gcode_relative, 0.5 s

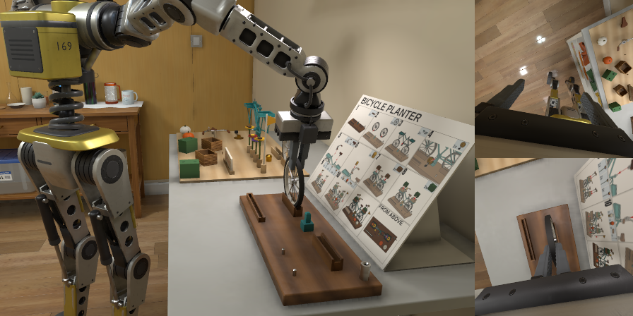R 33 -684 139, 21 17 -96, 62 -79 -1, 9. L 353 196 382, 0 0 -100, 0 -100 0, 110. Base. Camera -738 -936 404, 85 44 -30, 47 -88 1

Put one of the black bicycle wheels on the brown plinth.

T1 G91 G1 X0.0 Y0.0 Z-6.7 A0.0 B0.0 C0.0 S0.0
